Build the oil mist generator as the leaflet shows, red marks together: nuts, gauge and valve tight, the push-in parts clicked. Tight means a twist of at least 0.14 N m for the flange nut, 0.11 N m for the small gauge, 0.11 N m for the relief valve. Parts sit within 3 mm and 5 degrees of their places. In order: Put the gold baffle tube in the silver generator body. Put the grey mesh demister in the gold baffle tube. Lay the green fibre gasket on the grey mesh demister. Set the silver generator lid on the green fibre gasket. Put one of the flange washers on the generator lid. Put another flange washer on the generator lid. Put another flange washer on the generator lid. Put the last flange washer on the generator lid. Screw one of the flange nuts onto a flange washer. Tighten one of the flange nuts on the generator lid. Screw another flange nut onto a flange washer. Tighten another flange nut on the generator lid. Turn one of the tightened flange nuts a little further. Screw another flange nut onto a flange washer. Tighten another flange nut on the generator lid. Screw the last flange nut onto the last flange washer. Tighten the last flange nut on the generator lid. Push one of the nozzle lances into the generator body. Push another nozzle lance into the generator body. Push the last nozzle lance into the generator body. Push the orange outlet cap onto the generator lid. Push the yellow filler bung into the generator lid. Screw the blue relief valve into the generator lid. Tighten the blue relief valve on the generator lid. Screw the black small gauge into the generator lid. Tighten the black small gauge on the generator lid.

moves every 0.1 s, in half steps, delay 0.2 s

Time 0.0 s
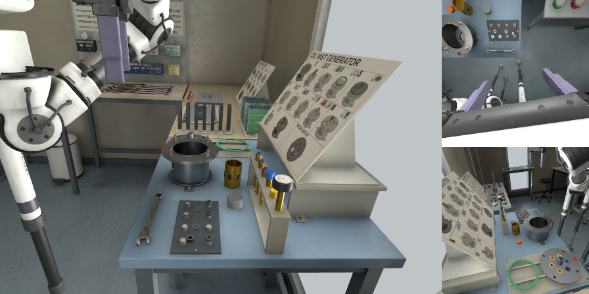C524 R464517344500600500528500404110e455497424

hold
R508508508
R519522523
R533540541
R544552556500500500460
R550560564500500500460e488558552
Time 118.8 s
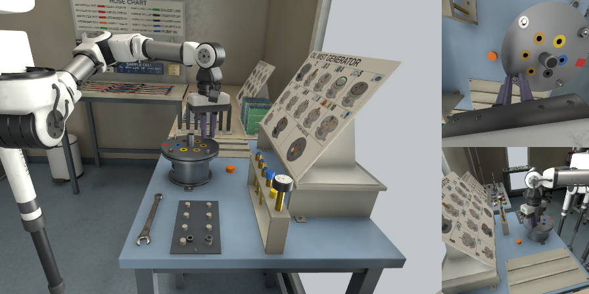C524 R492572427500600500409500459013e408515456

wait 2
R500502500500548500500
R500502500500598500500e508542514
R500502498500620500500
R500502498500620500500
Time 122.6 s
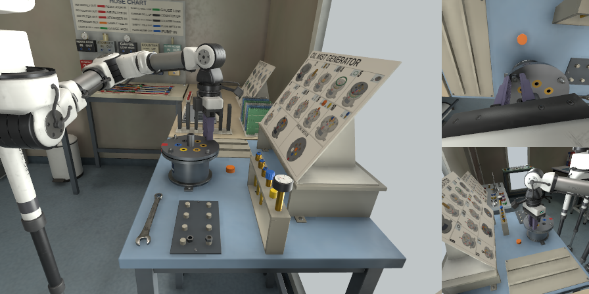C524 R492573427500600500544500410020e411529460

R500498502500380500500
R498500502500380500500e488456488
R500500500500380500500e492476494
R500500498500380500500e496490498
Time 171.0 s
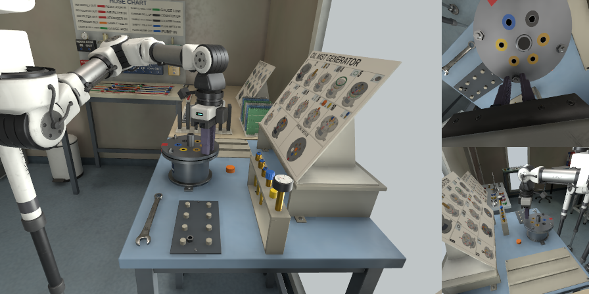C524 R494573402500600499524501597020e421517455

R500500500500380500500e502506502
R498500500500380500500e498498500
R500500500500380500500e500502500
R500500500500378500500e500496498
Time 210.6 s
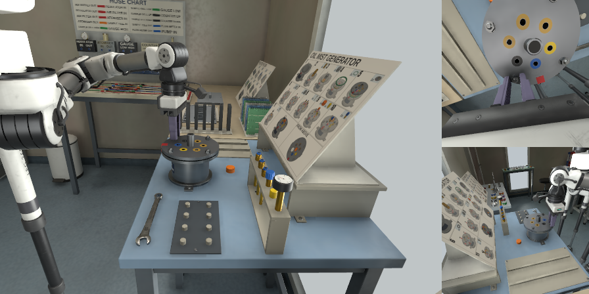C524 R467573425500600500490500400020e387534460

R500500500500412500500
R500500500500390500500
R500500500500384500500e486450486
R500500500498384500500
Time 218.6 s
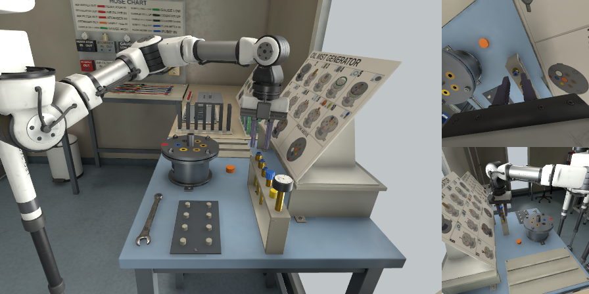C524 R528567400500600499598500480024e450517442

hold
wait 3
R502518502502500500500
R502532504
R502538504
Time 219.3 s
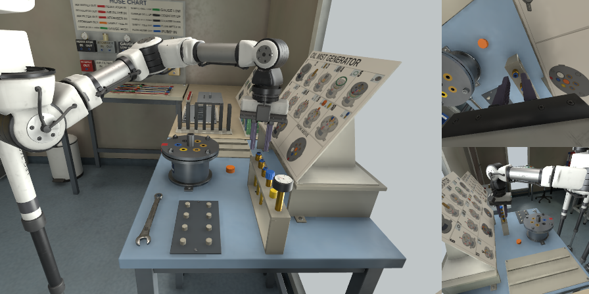C524 R528568400500600499598500480024e449517443

R500530502
R500518500
hold
hold
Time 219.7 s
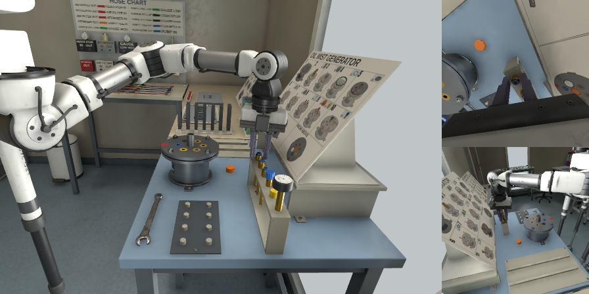C524 R528575401500600500598500480024e450520443

R500500500500500500476
hold
hold
hold
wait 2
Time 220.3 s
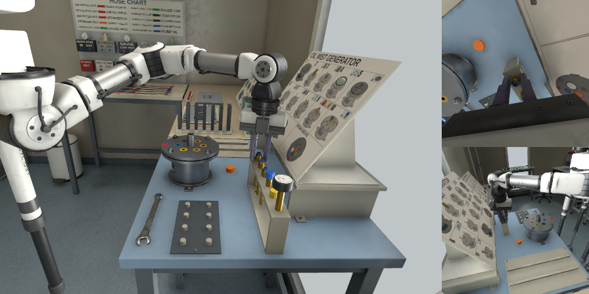C524 R528576401500600500598500480016e450520444

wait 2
R500482500
R500462500
R500438500
R500422500
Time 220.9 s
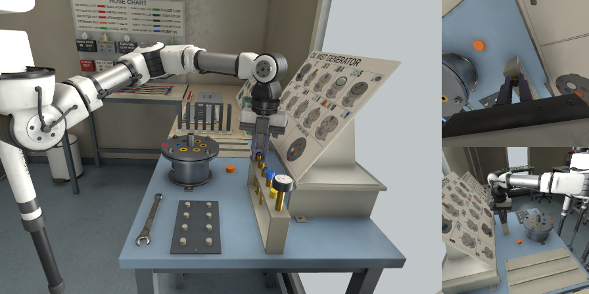C524 R528574401500600500598500480014e450520443

R500412500e497454480
R498414500
R486432506
R469454515
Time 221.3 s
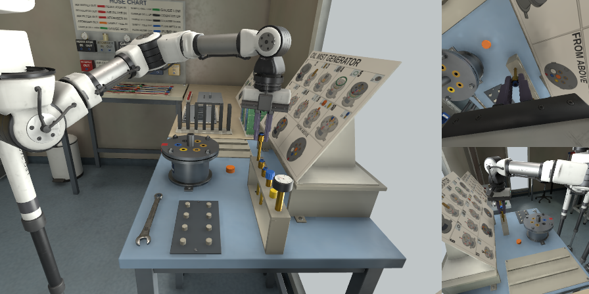C524 R528559401500600500598500480014e449513441

R445478530
R423492539
R410498547
R406498549
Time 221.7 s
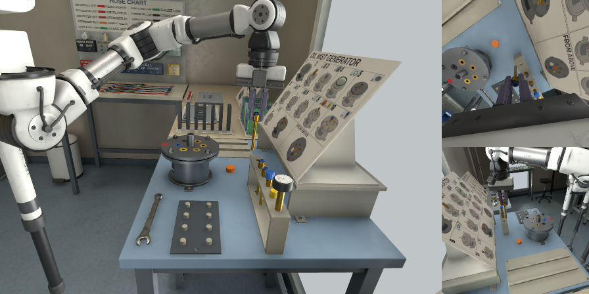C524 R522549404500600500598500480014e443508442

R404500549
R404500549
R412500545
R425500539
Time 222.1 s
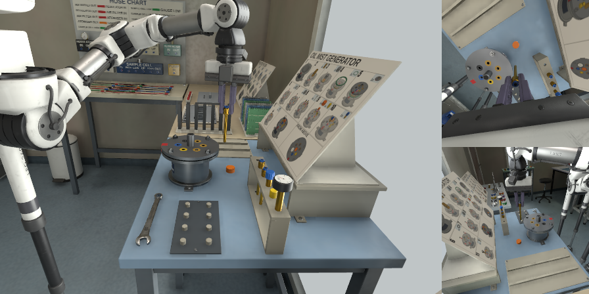C524 R502548413501600501598499480014e423508450

R447506528
R469510515
R488508506
R496502502
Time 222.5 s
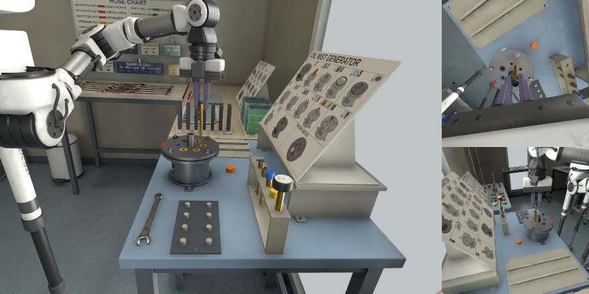C524 R486549421501600501598500480014e406511454

hold
hold
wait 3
R500510500
R502520500
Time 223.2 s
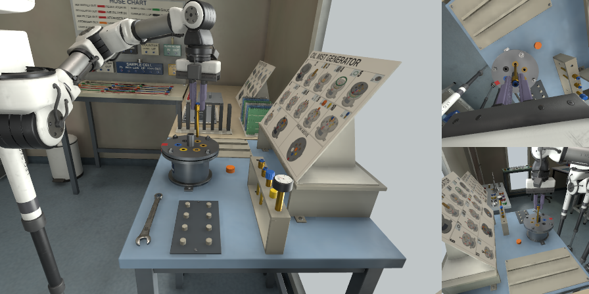C524 R485550422500600501598500480014e405512455

R502524502
R500520502
hold
hold
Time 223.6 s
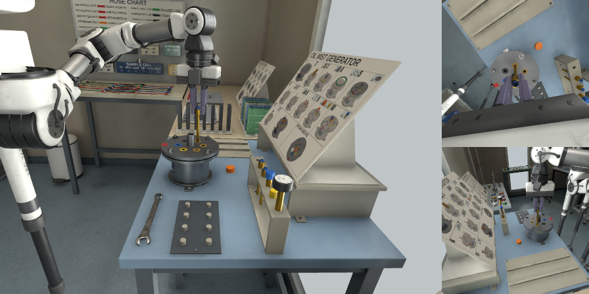C524 R485553422500600501598500480014e405514455

R500500500
hold
R500504500
R500518500
R500536500
R500552500
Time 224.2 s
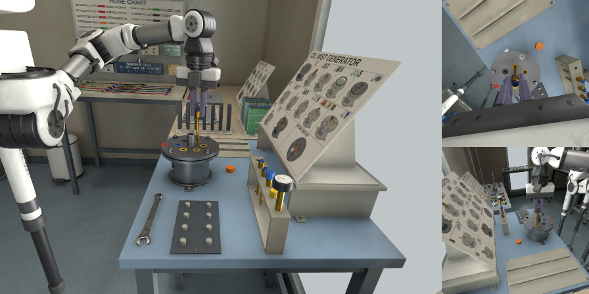C524 R485554422500600501598500480014e404515456

R500560498
R500560500e498518506
R498554500e496518506
R498542500
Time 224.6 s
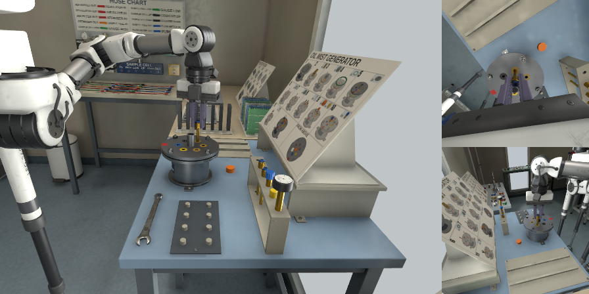C524 R485564422500600501598500480014e404519457

R500532500
R500526500
R500526498
R500528498
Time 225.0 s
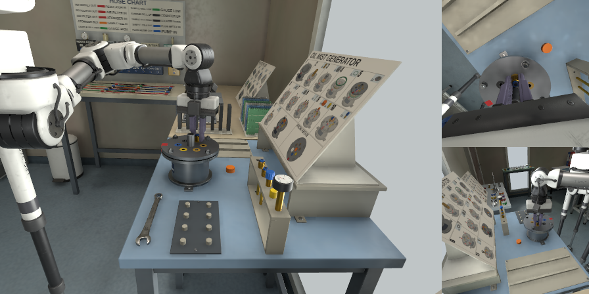C524 R485573422500600501598500480014e404522459

hold
hold
R500514498
R500502498500500502510
R500500498500500502507
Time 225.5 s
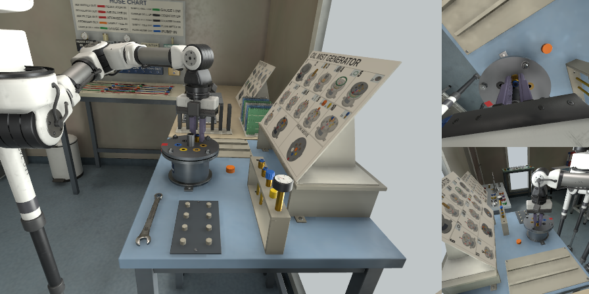C524 R485573423501600501598499480014e404523459

hold
hold
hold
hold
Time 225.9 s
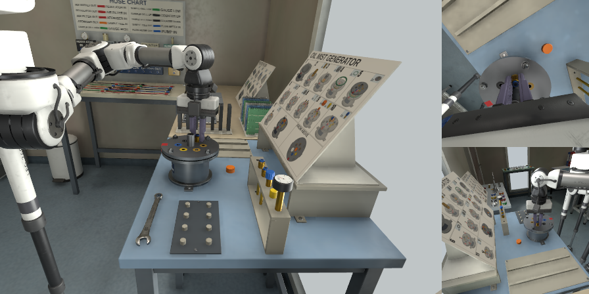C524 R485573423500600501598500480014e404522459

hold
hold
R500492500
R500484500
R500476500
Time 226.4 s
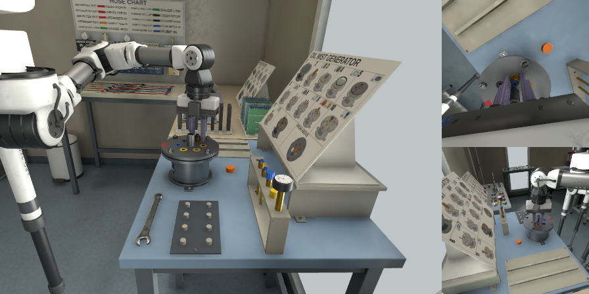C524 R485573422500600501598500480021e404522459

R502468498498502500500
R508454492498506500500
R521448485500510500500
R543464467500518500500
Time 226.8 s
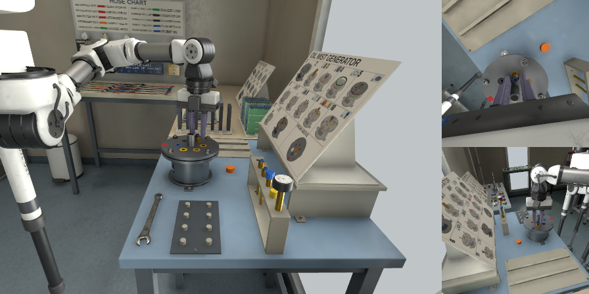C524 R485569422500600500598500480021e404520458

R564490452500524500503
R576506443500526500500
R580510439500526500500
R582510437500526500500
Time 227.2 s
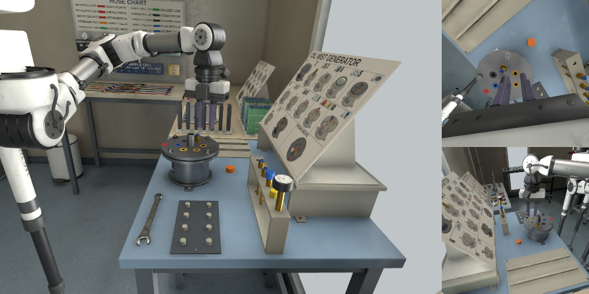C524 R493561416500600500595500468021e415517456

R582512437500528500500
R582512437500528498500
R580510439500526498500
R572510444500524498500
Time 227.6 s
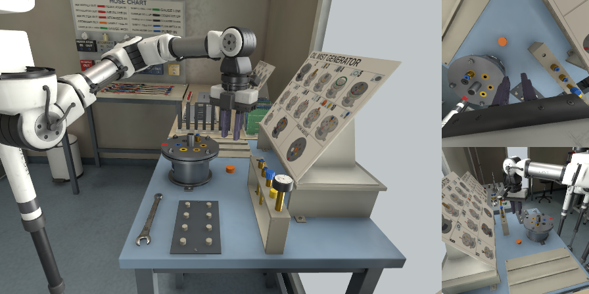C524 R511563403499600500587501450024e436518450

R560510454500520500500
R539514471500512500500
R519516485500506498500
R506512494
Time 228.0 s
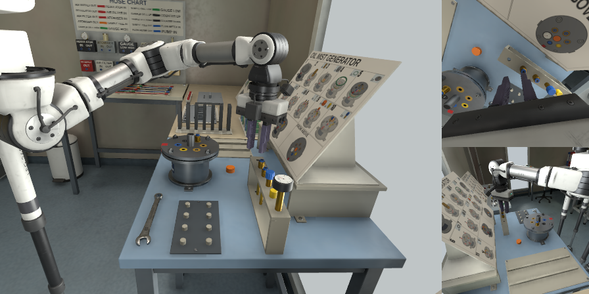C524 R526565392499600500577501436024e453520441

hold
hold
hold
hold
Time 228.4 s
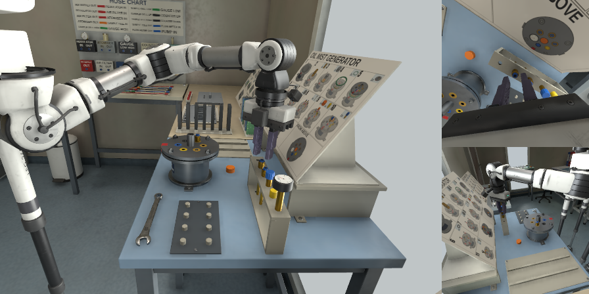C524 R528568390500600500575500434024e456521440

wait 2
R500516502
R502532504
R502536504498500502500
R500530500
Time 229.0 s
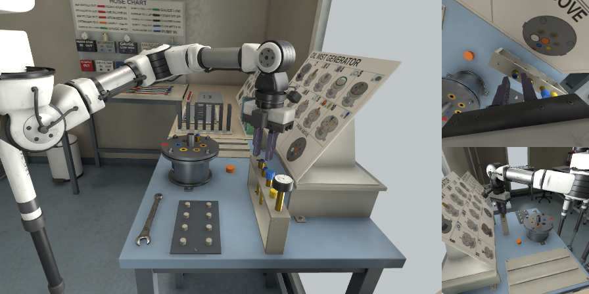C524 R528570390500600500575500434024e456521440

R500518500
hold
hold
R498500500500500500476
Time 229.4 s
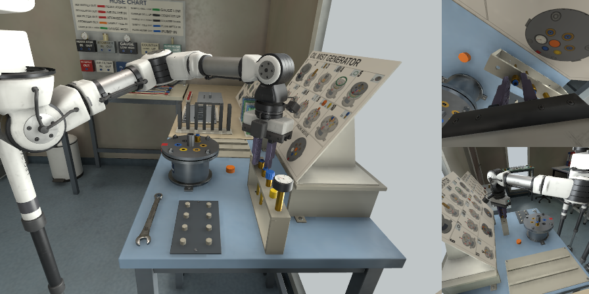C524 R529575390499600499575500434024e456525441

hold
hold
hold
hold
hold
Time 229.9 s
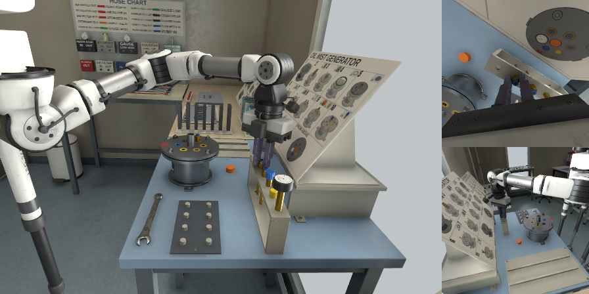C524 R528575390499600499575500434015e456525441

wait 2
R502482500
R502462500
R500438500
R500422500
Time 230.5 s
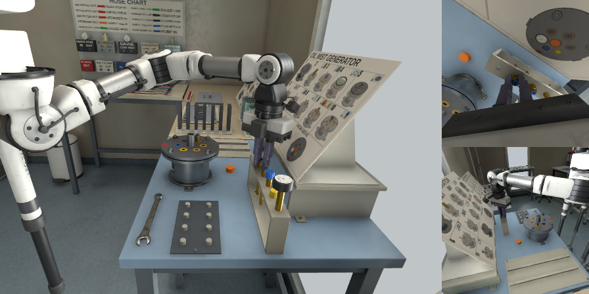C524 R529574390499600499575500434014e456524441

R500412500
R498416502
R488442510
R473472519e470480513
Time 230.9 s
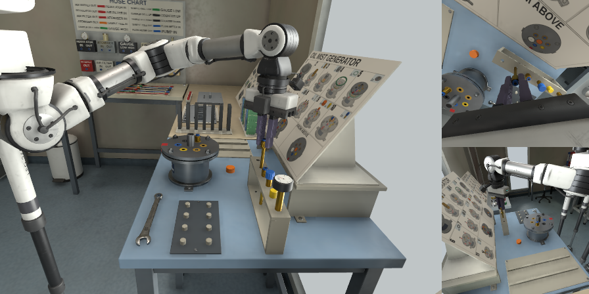C524 R529559390499600499575500434014e456517438

R453490534
R432494544
R420494553
R414494557
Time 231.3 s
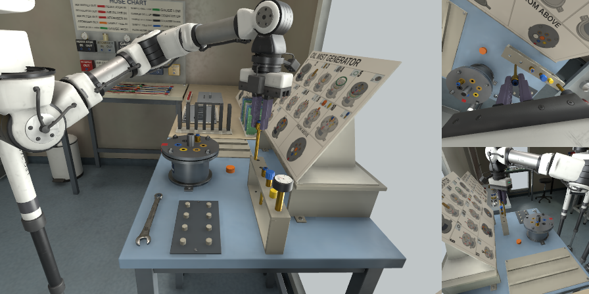C524 R523550394500600500575500434014e450513440

R412494557
R414494557
R422494551
R432496546
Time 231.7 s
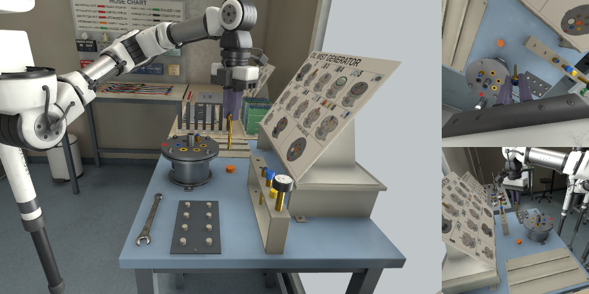C524 R505549405500600500575500434014e432514450

R455502530
R473508517
R490508508
hold
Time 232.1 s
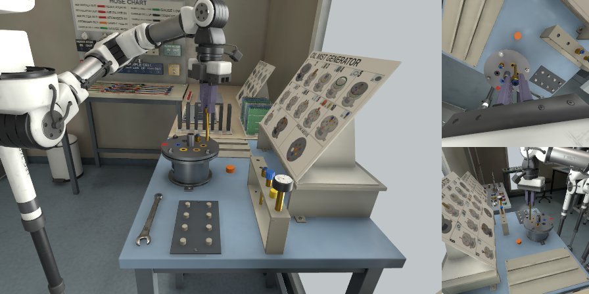C524 R491549414500600499575500434014e417516455

R500500500
hold
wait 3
R498508498
R496518498
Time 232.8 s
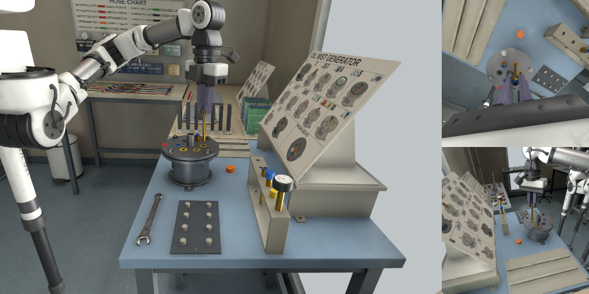C524 R490550415499600500575500434014e415517456

R498522498
R500518500
R500510500
hold
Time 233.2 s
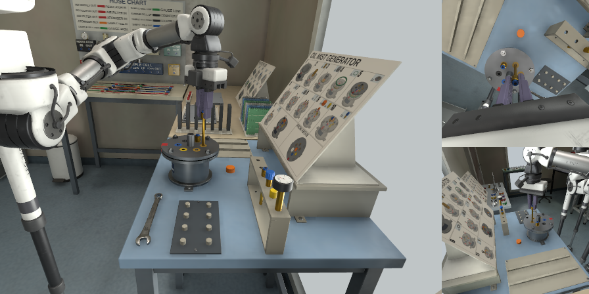C524 R490553415499600500575500434014e415519456

hold
hold
R500518500
R500538500
R500556500
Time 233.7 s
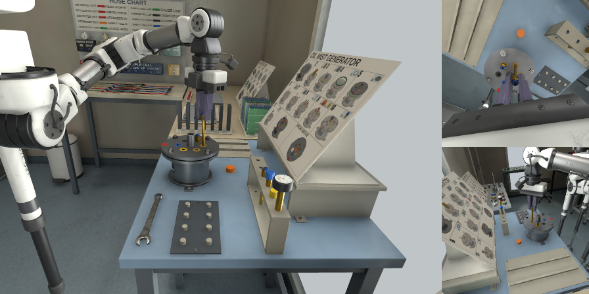C524 R490554415499600500575500434014e415519457

R500560500
R500560500
R500552500
R500542498
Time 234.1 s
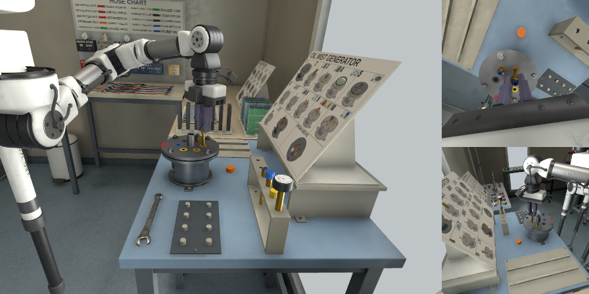C524 R490564415499600500575500434014e414524458

R500532500
R500526500
R500528498500502500500
R500530498
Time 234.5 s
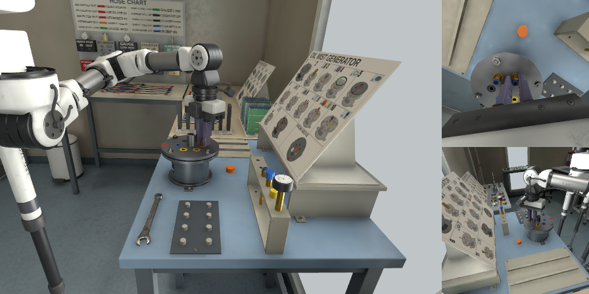C524 R490573415500600500575500434014e414529459

hold
hold
R500516500498500502500
R500502500498500502510
R500500498498500502507
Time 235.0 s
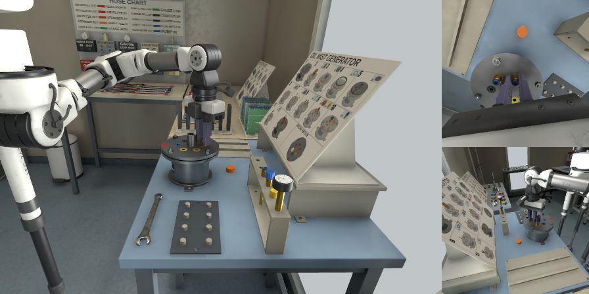C524 R490573415501600500575500433014e414529460

hold
R500498498
hold
hold
hold
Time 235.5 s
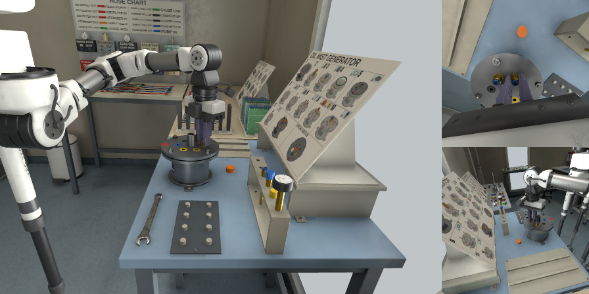C524 R490573415500600500575500433014e414529460

hold
R500500500500500500500
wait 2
R500494502
R500486502
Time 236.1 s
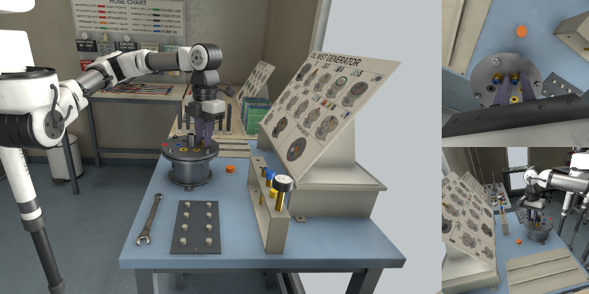C524 R490573415500600499575500433021e414529459

R500476500
R502468498
R508462492500496500500e510470490
R519464483500490500500
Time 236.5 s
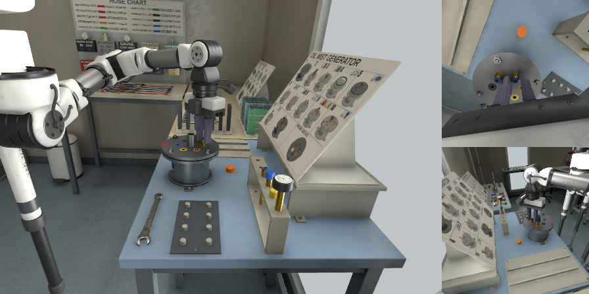C524 R490570415500600499575500433021e414528459

R537478463500482500500
R558496448500478500503
R568504436500474500500
R572506432500472500500
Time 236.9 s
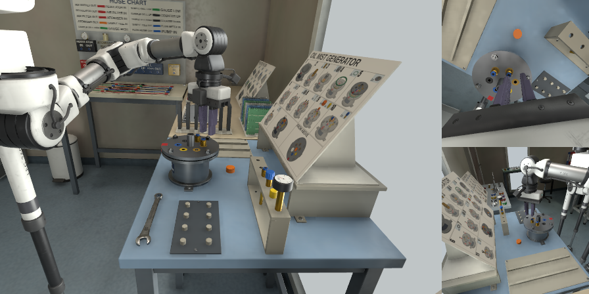C524 R494563411500600499579500439021e419522457

R574506431500472498500
R574506431500474498500
R574506431500474498500
R572506432500472498500
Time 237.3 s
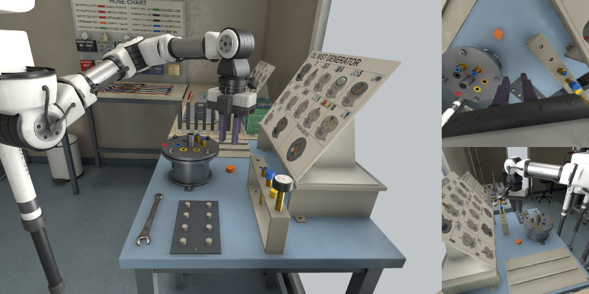C524 R509564397500600499590500455024e438517449

R564504440500476498500
R552504452500480500500
R535510469500488500500
R519516485500494498500
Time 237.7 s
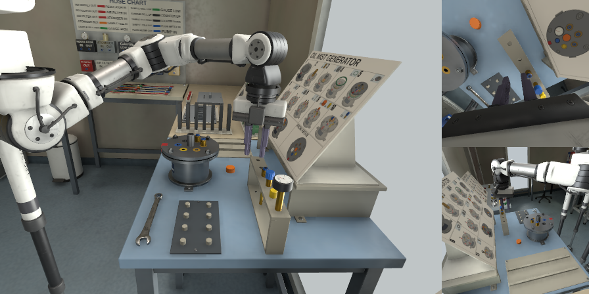C524 R524565383500600500596500473024e454515438

R506512494500498498500
hold
hold
hold
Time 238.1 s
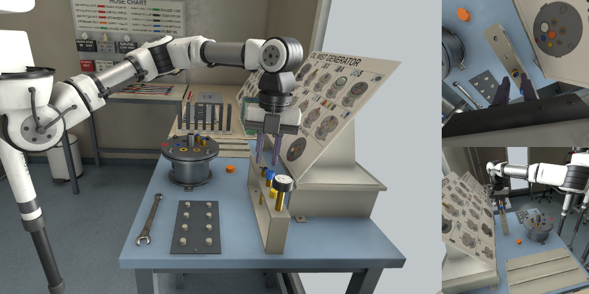C524 R529567379500600500598500479024e459516434

hold
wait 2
R502516504
R502532506
R502540504
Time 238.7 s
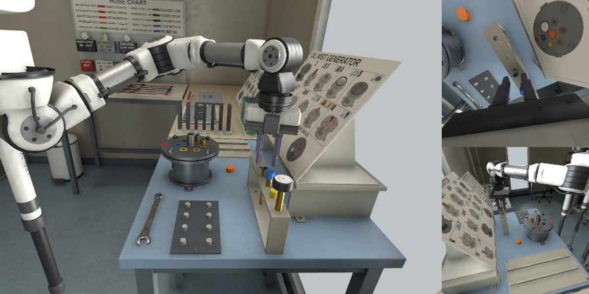C524 R529568379501600500598499479024e459516434

R500532500
R500518500
R500506500
hold
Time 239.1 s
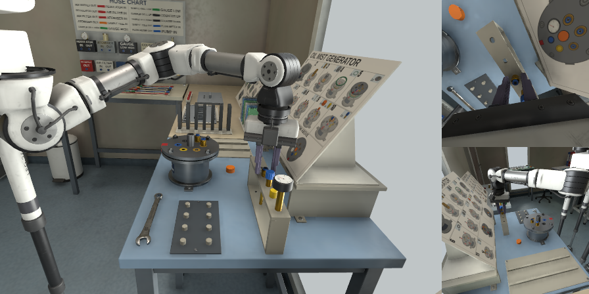C524 R529575380500600500598500479024e460519436

R500500500500500500476
hold
hold
hold
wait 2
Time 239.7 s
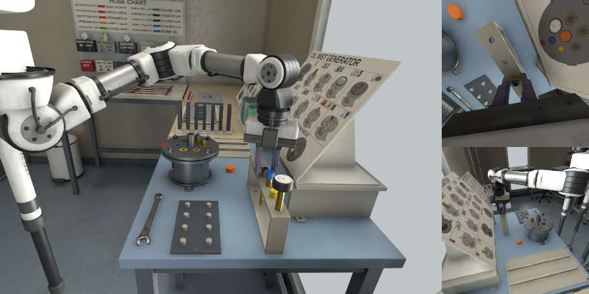C524 R529575380500600500598500479019e460519436

hold
hold
R500484500
R500464500
R500438500
